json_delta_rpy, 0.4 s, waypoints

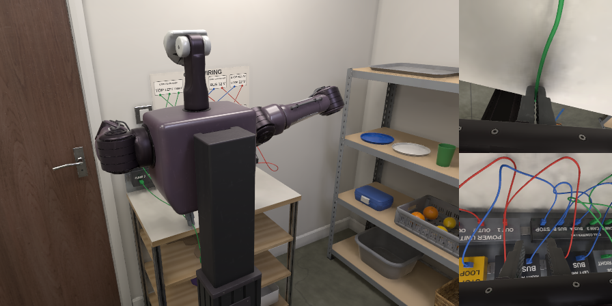R 486 -366 207, 75 14 -64, -18 98 1, 31. L 328 -68 19, -26 -4 -97, 18 -98 0, 3. Base. Camera -783 367 792, 81 -46 -36, -50 -87 -2

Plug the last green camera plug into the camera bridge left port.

{"right": {"position": {"x": -0.3, "y": 0.2, "z": -0.2}}, "left": {"position": {"x": -10.1, "y": -0.6, "z": 158.0}, "rotation": {"roll": -0.9, "pitch": 3.7, "yaw": 12.9}, "grip": 0.00}, "base": {"forward": 0.1, "left": 0.0, "turn_left": 0.0}}
